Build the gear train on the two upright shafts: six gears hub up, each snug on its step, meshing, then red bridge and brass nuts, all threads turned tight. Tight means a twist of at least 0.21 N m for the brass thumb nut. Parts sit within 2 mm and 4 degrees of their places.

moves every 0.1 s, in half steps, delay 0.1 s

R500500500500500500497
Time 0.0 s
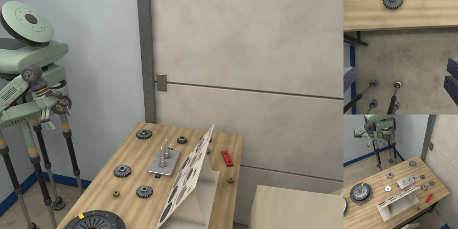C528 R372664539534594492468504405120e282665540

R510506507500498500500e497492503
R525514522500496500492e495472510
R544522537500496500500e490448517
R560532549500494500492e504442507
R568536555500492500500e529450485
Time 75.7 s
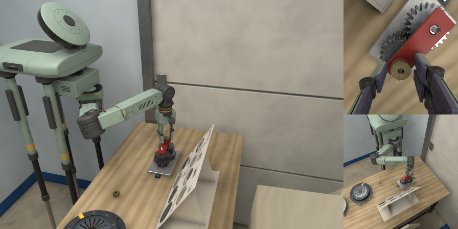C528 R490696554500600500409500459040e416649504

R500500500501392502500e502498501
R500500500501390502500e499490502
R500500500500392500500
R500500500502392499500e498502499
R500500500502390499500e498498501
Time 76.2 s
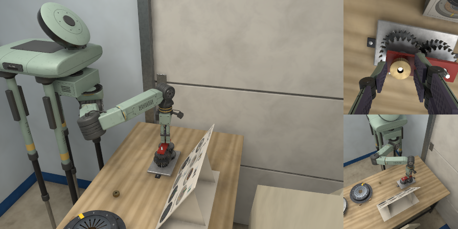C528 R490696554500600499500499400040e417650504

R500498500500392500500e498496501
R500500500500390500500e501494502
R500500500500388500500
R500500500500390500500e500500500
R500502500500390500500e500500500
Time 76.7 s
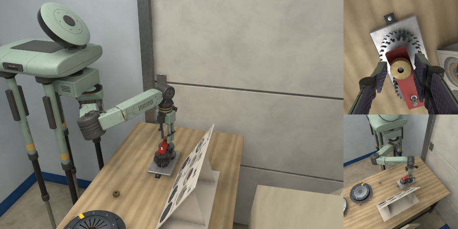C528 R490696554500600500580500441040e417650504

R500500500500390500500e498496501
R500500500502392501500e498496501
R500500500501390502500
R500500500500388500500e500500500
R500500500500390500500e498496501
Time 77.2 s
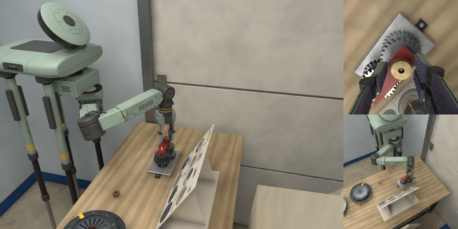C528 R490696554499600500587501549040e417650504

R499498498500396500484e500500500
R500500500500432500500
R500502500500476500500
R500500500500534500500e495482504
R500500500500586500500
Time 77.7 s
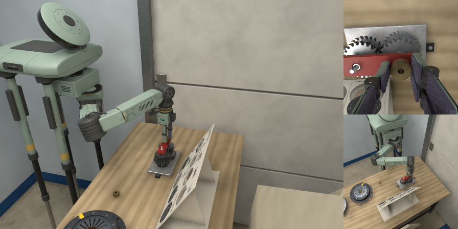C528 R490696554500600500533500594029e417651504

R500500500500606500500
R500500500500608500495
R500500500498610501500
R500500500498612501500e493476506
R500500500500610500500e499492502
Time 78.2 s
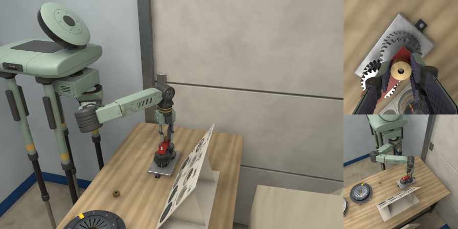C528 R490696554500600500596500529028e414641506

R500500500500610500500e497488503
R500500500498610501500e502498501
R500500500498608501500e500500500
R499500498500612500500e500502500
R499500498500608500500e498498501
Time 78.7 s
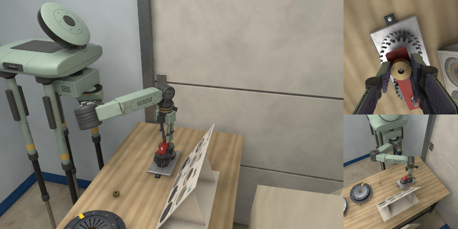C528 R490696554499600500573500432028e414639507

R499500498498612501500e501506498
R499500498498610501500e502502499
R499500498498610501500e502504499
R498500499498608501500
R498500499498610501500e500498500
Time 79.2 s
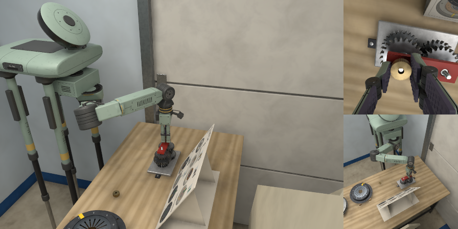C528 R491696554500600500478500402028e414640507

R498500499498608501500e502500499
R498500499500610500500e504506499
R498500501501608502500e501498502
R498500501501612502500e504506499
R498500501498610501500e502498501
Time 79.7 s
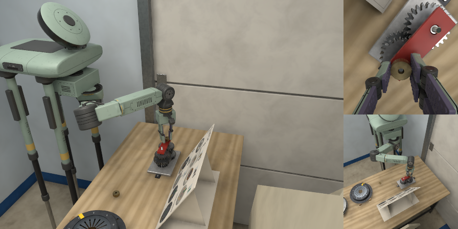C528 R491696554500600500409500460028e413639507

R498500501498610501500
R498500501500602500500
R498500501500570500500
R498500501500530500500
hold
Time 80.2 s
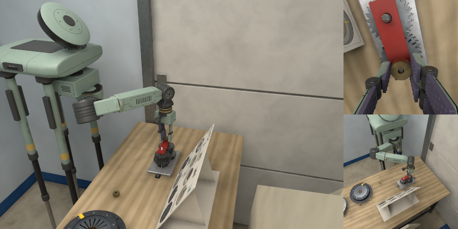C528 R490696554500600500417500556028e412634509

hold
R498500501501454502512
R498500501501408502500e510542485
R501500502502392499500
R501500502502390499500
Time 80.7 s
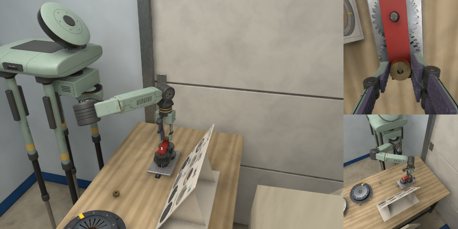C528 R490696554499600500408499539033e413637507

R500500500500390500500
R500500500500390500500
R500500500500388500500
R500500500500392500500
R500500500500390500500e504508499
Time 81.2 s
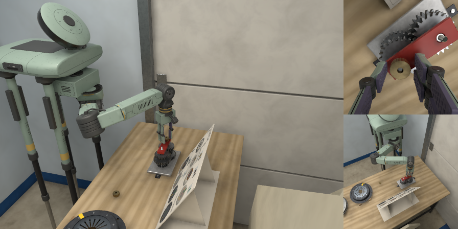C528 R490696554500600500420500440041e416648505

R500500500500392500500
R500500500500392500500e498494501
R500502500500388500500e498496501
R500500500500390500500e502506499
R501500502502390499500e501496502
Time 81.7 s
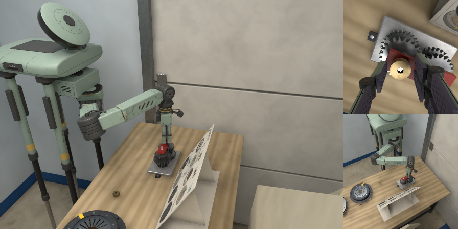C528 R490696554500600499522499402041e417649504

R500500500500390500500
R499500498500390500500e498494501
R500500500501392502500
R500500500500390500500e502506499
R501500502502388499500e498498501
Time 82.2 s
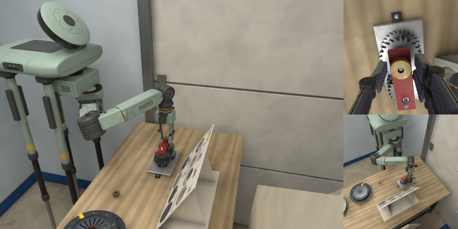C528 R490696554499600500595500469041e417650504

R499500498500388500500
R500500500500388500500e499490502
R500502500500390500500
R500498500500390500500e502506499
R500500500501390502500e501494502
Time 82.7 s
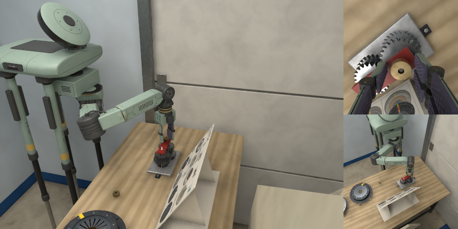C528 R490696554500600500574500567041e417650504

R500500500500390500500
R500500500500396500477
R500500500500430500500
hold
R500500500500534500500e494482502
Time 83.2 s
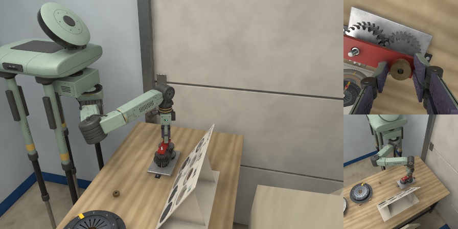C528 R490696554500600500496500600038e418654504

R500500500500586500500
R500500500500608500500
R500500500500610500500
R500500500500610500500
R500500500500610500500
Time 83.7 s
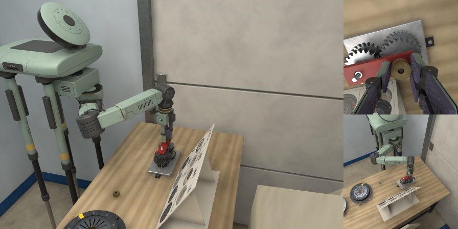C528 R490696554500600500559500581028e415646505

R500500500498610501500
R500500500498608501500e497484505
R500500500500610500500
R500500500500612500500e502504499
R500500500498608501500
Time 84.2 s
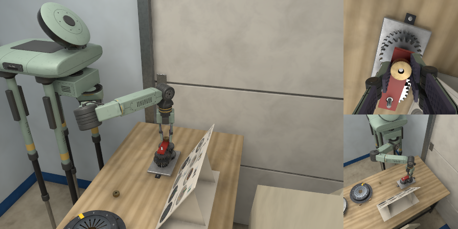C528 R490696554500600500599500489028e413639507

R500500500500608500500e502498501
R499500498500612500500e500502500
R499500498500610500500e502506499
R499500498500610500500e500502500
R499500498498608501500e504504499
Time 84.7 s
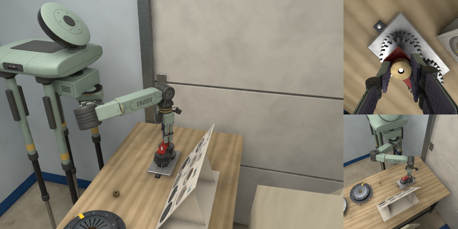C528 R490696554500600500541500409028e414640507

R499500498498608501500e502502499
R499500498500610500500e499490504
R498500499498612501500e501496502
R498500499498612501500e500498500
R498500499500610500500e502504499
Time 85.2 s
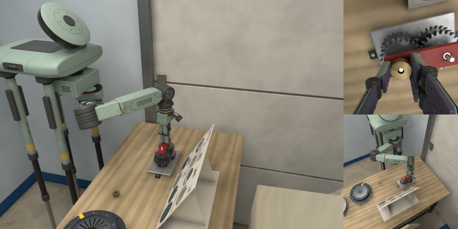C528 R491696554500600500451500413028e414640507

R498500501501608502500
R498500501501612502500e501498502
R498500501498612501500e501496502
R498500501498610501500
R498500501500604500500e499494502
